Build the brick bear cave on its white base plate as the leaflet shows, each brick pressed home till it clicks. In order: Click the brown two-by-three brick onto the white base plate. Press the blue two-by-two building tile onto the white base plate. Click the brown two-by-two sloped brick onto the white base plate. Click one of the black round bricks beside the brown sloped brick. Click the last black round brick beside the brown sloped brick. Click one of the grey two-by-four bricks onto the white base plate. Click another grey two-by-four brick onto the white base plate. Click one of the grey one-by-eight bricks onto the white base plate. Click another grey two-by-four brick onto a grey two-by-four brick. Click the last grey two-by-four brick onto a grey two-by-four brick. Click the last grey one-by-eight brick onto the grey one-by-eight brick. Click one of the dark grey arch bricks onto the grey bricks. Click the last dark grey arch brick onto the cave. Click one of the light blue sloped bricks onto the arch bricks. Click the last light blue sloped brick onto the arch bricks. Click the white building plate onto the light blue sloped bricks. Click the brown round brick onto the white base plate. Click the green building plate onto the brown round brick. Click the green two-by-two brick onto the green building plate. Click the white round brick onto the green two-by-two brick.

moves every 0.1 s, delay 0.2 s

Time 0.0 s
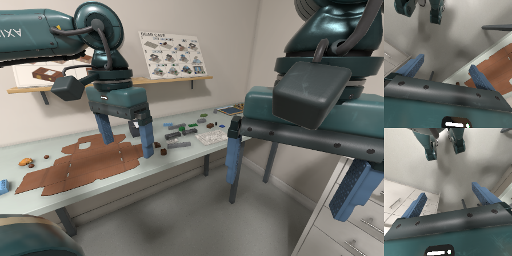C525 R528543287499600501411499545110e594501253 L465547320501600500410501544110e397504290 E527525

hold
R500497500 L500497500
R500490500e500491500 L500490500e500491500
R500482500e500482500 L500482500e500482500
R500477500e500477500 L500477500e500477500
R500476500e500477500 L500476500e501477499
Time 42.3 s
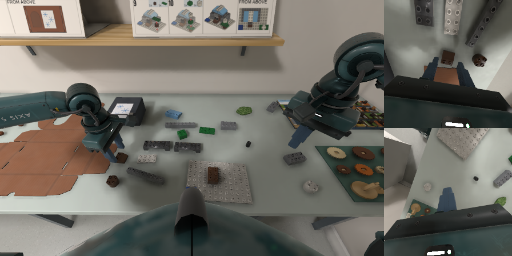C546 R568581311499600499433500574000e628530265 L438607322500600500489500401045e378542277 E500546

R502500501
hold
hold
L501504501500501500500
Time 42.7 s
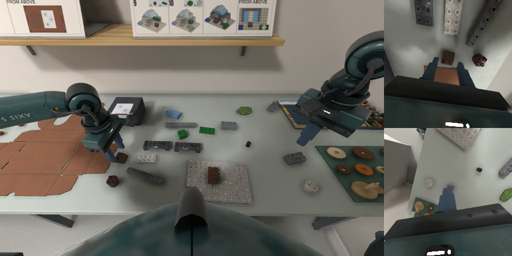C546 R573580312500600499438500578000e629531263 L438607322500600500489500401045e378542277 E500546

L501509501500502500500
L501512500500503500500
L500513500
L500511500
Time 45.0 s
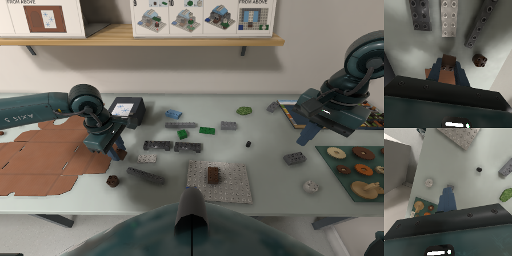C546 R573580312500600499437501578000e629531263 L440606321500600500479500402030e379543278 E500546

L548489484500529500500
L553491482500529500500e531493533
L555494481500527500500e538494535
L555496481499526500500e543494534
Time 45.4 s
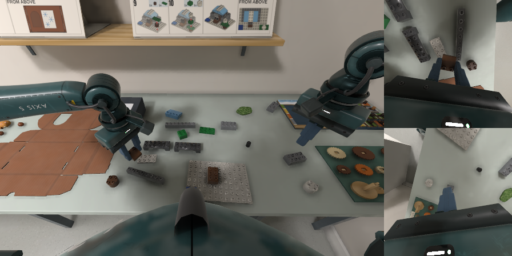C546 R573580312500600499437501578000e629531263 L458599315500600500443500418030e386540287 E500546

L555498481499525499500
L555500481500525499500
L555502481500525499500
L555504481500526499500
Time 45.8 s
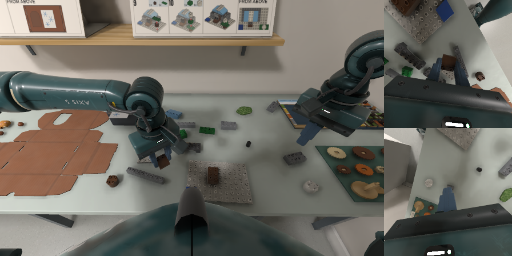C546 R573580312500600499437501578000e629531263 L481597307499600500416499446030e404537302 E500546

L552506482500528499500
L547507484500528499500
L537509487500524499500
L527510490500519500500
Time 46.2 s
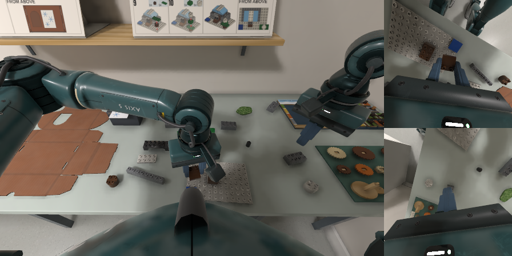C546 R573580312500600499437501578000e629531263 L504599299499600500401499483030e427539311 E500546

L517510494500512500500
L509509497500506499500
L503506499500502499500
hold
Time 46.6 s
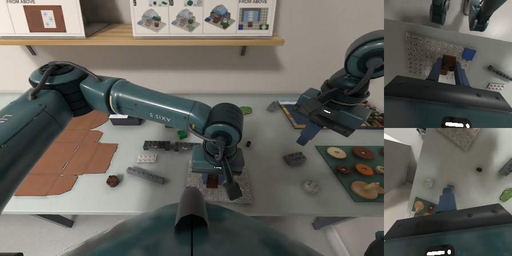C546 R573580312500600499437501578000e629531263 L514603296499600500400499508030e441542312 E500546

hold
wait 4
L500500501
hold
hold
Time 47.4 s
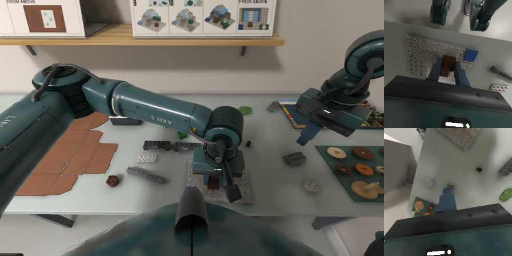C546 R573580312500600499437501578000e629531263 L515604296500600500400500508030e442543312 E500546

hold
L501501499
L502503498501500500500
L502507498
L501509498
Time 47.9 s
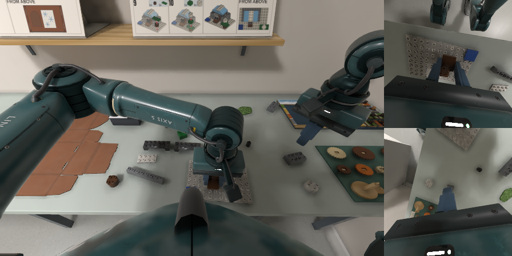C546 R573580312500600499437501578000e629531263 L515605296500600500400500508030e442543312 E500546

L500510500
L500510501
L500509501
L500507500
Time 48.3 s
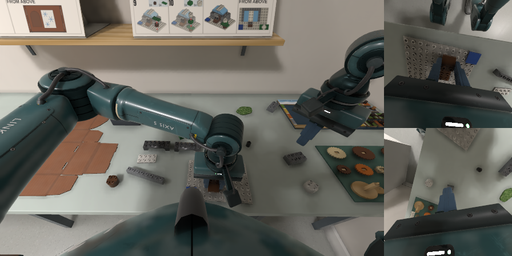C546 R573580312500600499437501578000e629531263 L515608295500600501400500508030e443544312 E500546

L500505500
L500503500
hold
hold
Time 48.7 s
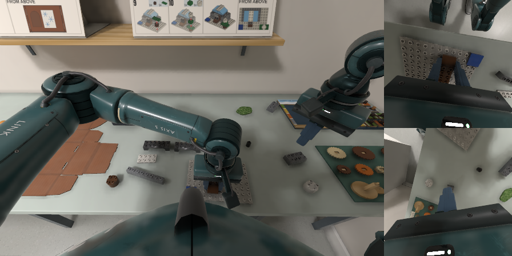C546 R573580312500600499437501578000e629531263 L515611296500600501400500508030e443546312 E500546

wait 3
L500501500500499501500
L501501499
hold
hold
L500502500
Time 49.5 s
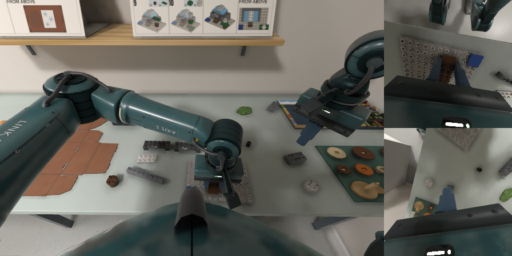C546 R573580312500600499437501578000e629531263 L516611295499600501400499507030e444546312 E500546

L500504500
L500506500
L500509500
L500510500
L500510500
hold
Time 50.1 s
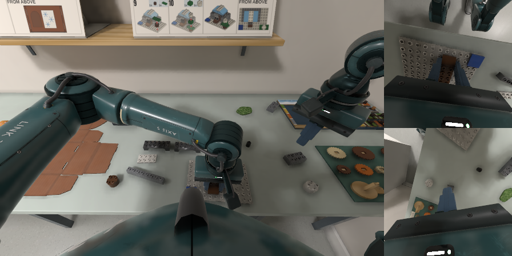C546 R573580313500600499437500578000e629531263 L516612296499600501400499507030e444547312 E500546

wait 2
L500507500
L500505500500500500510
L500505500500500500508
L500503500
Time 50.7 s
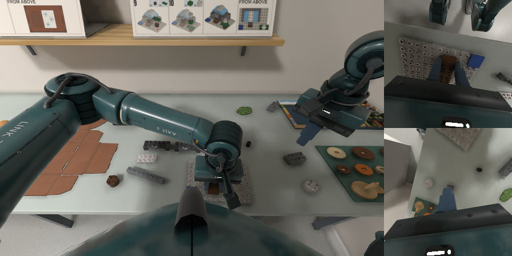C546 R573580312500600499437501578000e629531264 L516612296499600501400499507030e444547313 E500546

R500500500
R500501501500500500529 L500500500
R497503505500501500500 L500492500
R492506510500502500500 L499482500500499500500
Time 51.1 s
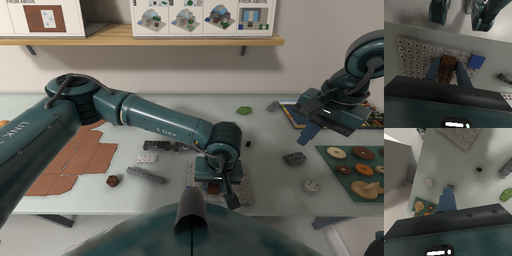C546 R573580312500600499437500578000e629531263 L516613296499600501400499507038e444547312 E500546

R485511519500503500500e489493522 L494467502500496500500
R479517527501503500500e484493530 L486457504500493500500
R476522533501504500500e479497536 L471457507500487500500
R475527534500504500500e476501537 L456464509500482500500
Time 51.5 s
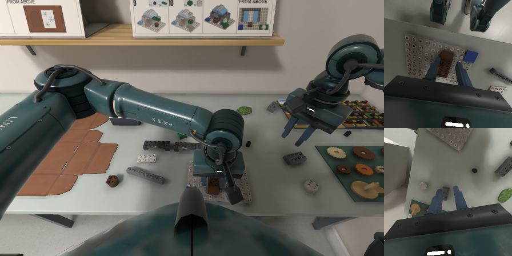C546 R568584319500600499440500580029e627530269 L514603296499600501400499504038e442543313 E500546

R475531533500503500500 L447472510500481500500
R478532529501503500500 L443478511500482500500
R484531521501503500500 L441483512499483500500e439491476
R490528513 L440487512499484500500e441494470
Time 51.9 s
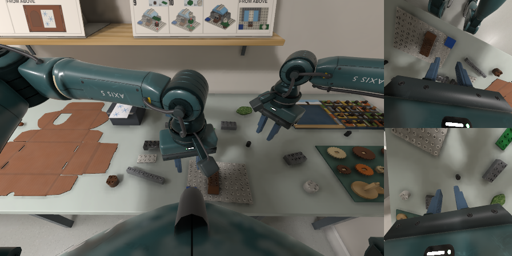C546 R558595332500600499444501583029e617529284 L495588299500600501402500479038e424534310 E500546

R495521507501501501500 L439490511500485501500e444498465
R498514503 L439492511500485501500e447501460
L439492512500484501500
L439494512500484501500
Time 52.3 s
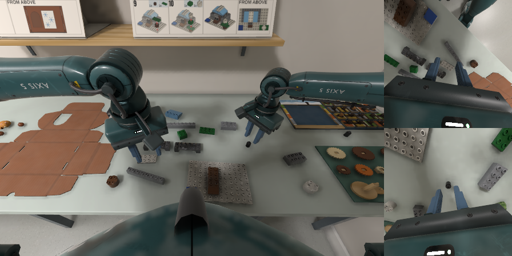C546 R554606338500600500446500584029e611534291 L469583304500600501410500457038e398532297 E500546

L440496512499483501500
L442497511499482501500
R500501500 L450498509500483501500
L461499508500485500500
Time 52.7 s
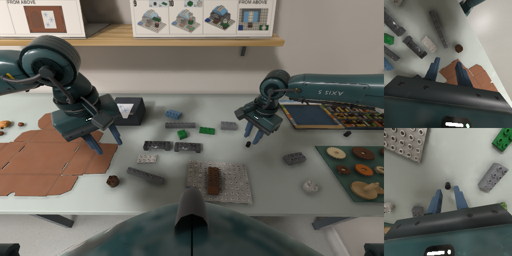C546 R554607338500600500446500584029e611534291 L444580309500600500423500436038e379535278 E500546

L473500506500489500500
R500500500 L483500504500494501500
L493500501500497501500
hold
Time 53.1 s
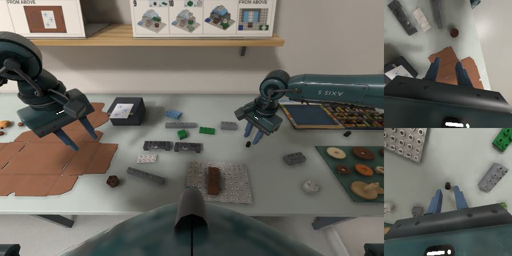C546 R554607338500600500446500584029e611535291 L429580312500600500437500422038e372537265 E500546

L500500500
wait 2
R499504500
R499509499
R499514499
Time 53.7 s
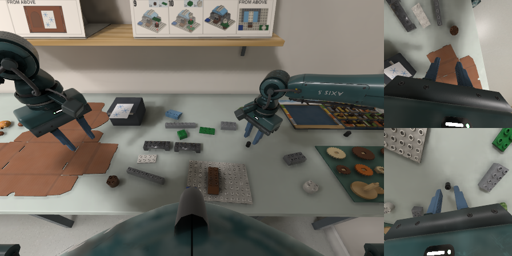C546 R554607338500600500446500584029e611535291 L428580312500600500438500421038e371537264 E500546

R500515500
R500512500
R500508500
hold
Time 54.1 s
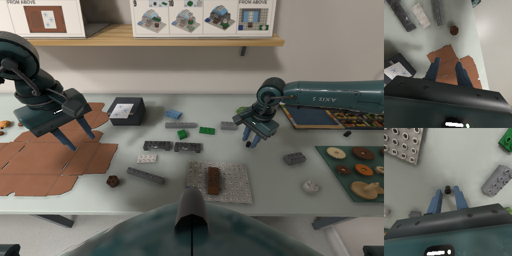C546 R554613338500600500446500584029e610537292 L428580312500600500438500421038e371537264 E500546

hold
R500500500
hold
R500500500500500499471
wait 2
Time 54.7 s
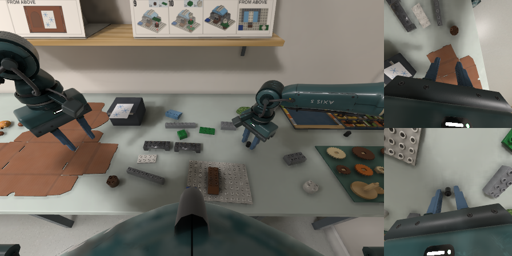C546 R553615338500600500446500584029e610538292 L428580312500600500438500421038e371537264 E500546

hold
hold
hold
hold
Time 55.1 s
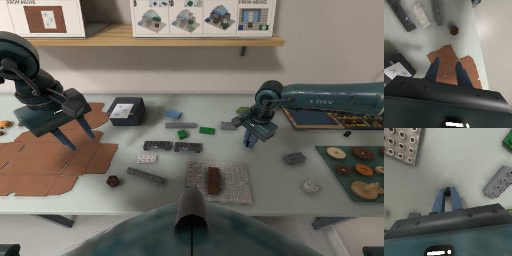C546 R553615338501600500446500584014e610538293 L428580312500600500438500421038e371537264 E500546

hold
R500493500
R498485498500502500500
R490476489500508500500
R480471477499514500500
R471474466499517500500
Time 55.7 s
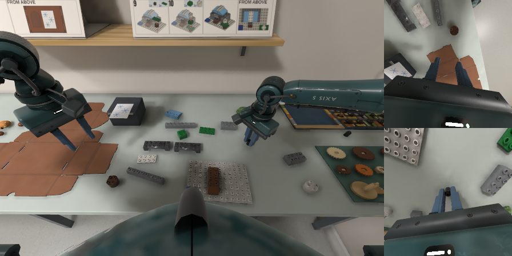C546 R553610337501600500449500586014e610536292 L428580312500600500438500421038e371537264 E500546

R464482460500518500500e491487506
R461490457500517500500e486486510
R460494456500517501500
R461498456499517501500
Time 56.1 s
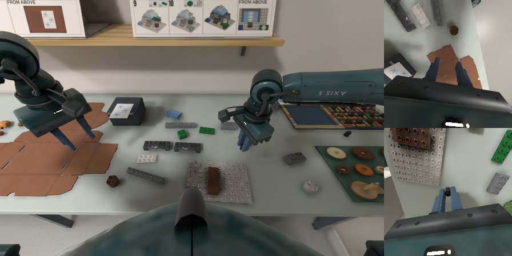C546 R539600322500600501471500596014e608531293 L428580312500600500438500421038e371537264 E500546

R463502458499517500500
R468506464500516500500
R475508472500515500500
R485509482499511501500
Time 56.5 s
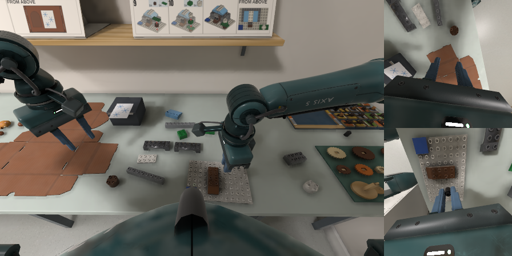C546 R523600304500600500495500600014e598528300 L428580312500600500438500421038e371537264 E500546

R492509491500506501500
R497506497
R499502499500500500500
hold
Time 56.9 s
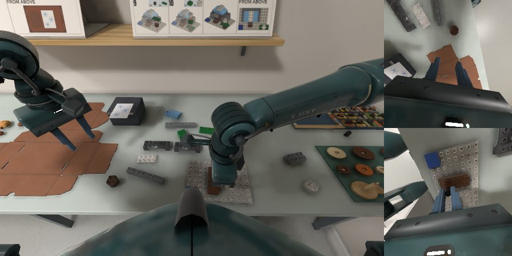C546 R517604297499600500508500600014e590529305 L428580312500600500438500421038e371537264 E500546

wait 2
R501502501
R502505502
R502507502
R501507501
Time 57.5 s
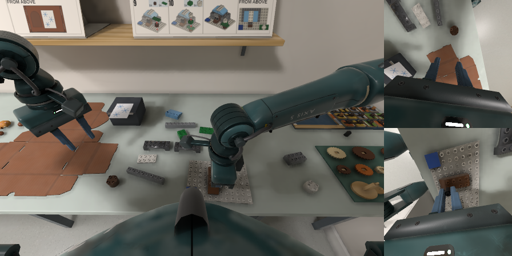C546 R517604297499600500508500600014e590530305 L428580312500600500438500421038e371537264 E500546

R501506500
R500504500
hold
R500501500500500499500
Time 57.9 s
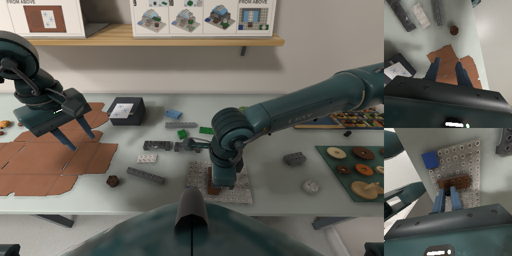C546 R518607297499600500508500600014e590531305 L428580312500600500438500421038e371537264 E500546

hold
hold
hold
R501501500
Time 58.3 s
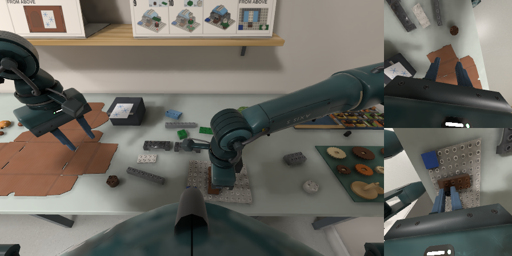C546 R518607298500600500508500600014e589531305 L428580312500600500438500421038e371537264 E500546

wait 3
R501502500
R501503500
R501505500
R501506500
R501506500
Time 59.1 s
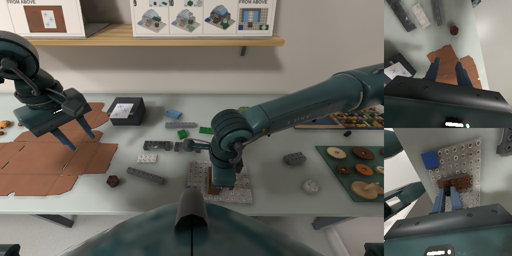C546 R518608298500600500508500600014e590531305 L428580312500600500438500421038e371537264 E500546

R501507500e499500501
hold
hold
hold
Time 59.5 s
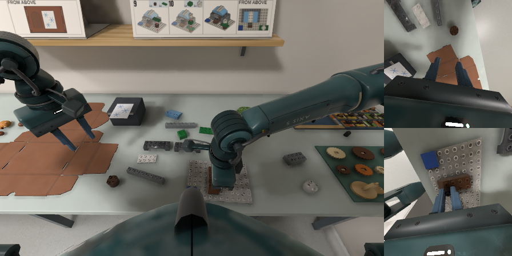C546 R518608298500600500508500600014e589532305 L428580312500600500438500421038e371537264 E500546

hold
R501506500
R501504500500500500510
R501504500500500500508
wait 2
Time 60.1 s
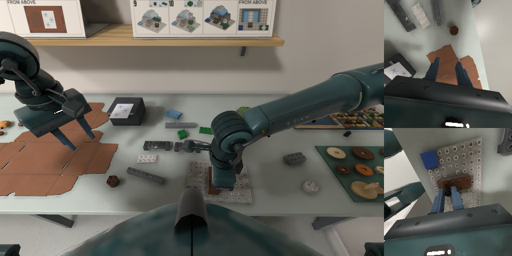C546 R518609298500600500508500600022e589531305 L428580312500600500438500421038e371537264 E500546

R500498500
R500491500
R502483501500502500500
R514476506502508500500
R529474512503516499507
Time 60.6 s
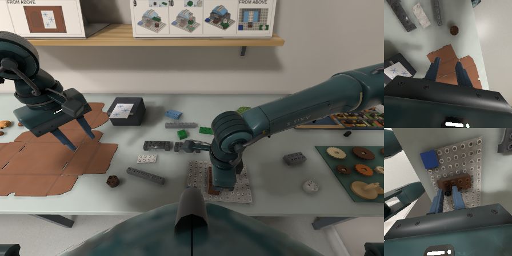C546 R518608297500600500508500600022e590531305 L428580312500600500438500421038e371537264 E500546

R544479518504522500500
R553487522504525500500
R558493523504524500500e549502456
R558496523504521500500e544505454
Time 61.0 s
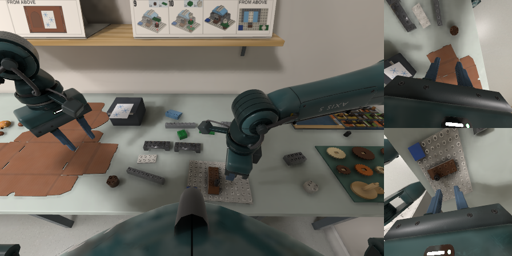C546 R529598302500600504529496596029e602526297 L428580312500600500438500421038e371537264 E500546

R558497524504519500500e537510455
R559498524503518500500e532513456
R559499524503518501500e525513459
R559499524503517501500e519512463
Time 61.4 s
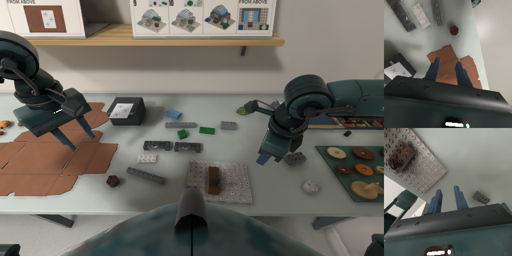C546 R554595312502600510558491581029e622528277 L428580312500600500438500421038e371537264 E500546

R559500524503516501500e514511468
R559500524504516501500e510509473
R558501524504516501500
R558501524504516501500
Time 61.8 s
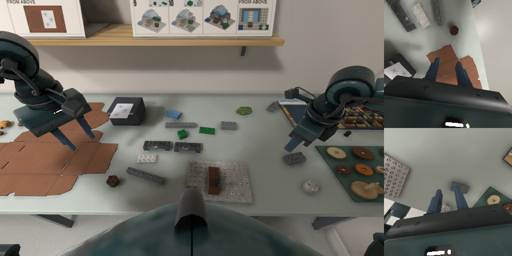C546 R580595322502599513577490563029e630534261 L428580312500600500438500421038e371537264 E500546

R559502524503516501500
R559503524504516502500
R558504524504517502500
R558505524504518502500
